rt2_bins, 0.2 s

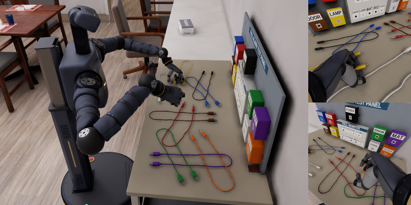R 441 -249 223, 3 50 -86, 100 -7 0, 14, tips 18 26 107, 18 67 108, 6 43 75, -10 40 67, -21 39 59. L 545 255 -3, -18 -47 -87, -94 35 0, 14, tips 18 -26 106, 17 -68 107, 6 -43 74, -10 -40 66, -21 -39 60. Base. Camera 271 -1287 941, 7 82 -57, 99 -11 -4

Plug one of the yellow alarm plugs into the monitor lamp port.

0 128 128 128 128 128 128 216 128 128 128 128 128 128 128 128 128 128 128 128 128 128 128 128 128 128 128 128 128 216 128 128 128 128 128 128 128 128 128 128 128 128 128 128 128 128 128 128
